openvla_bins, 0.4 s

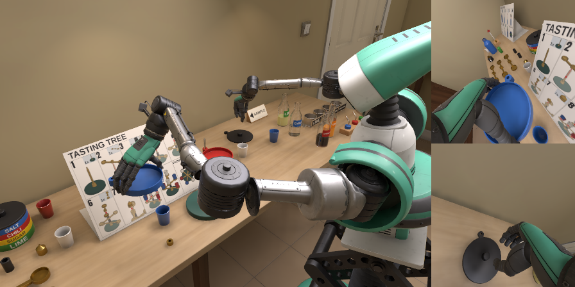R 118 -128 1486, 4 86 51, -31 -48 82, 37, tips 15 21 125, 21 72 125, 4 73 125, -12 73 121, -28 75 109. L -220 100 888, 1 85 53, 75 -36 56, 96, tips 16 24 117, 21 -117 118, 4 -117 120, -13 -112 119, -28 -109 99. Base. Camera 1556, -3 -86 -51

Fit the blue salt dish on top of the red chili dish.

128 128 128 128 128 128 98 128 128 128 128 128 128 128 128 128 128 128 128 128 128 128 176 83 180 130 168 153 255 128 128 128 128 128 128 128 128 128 128 128 128 128 128 128 128 128 128
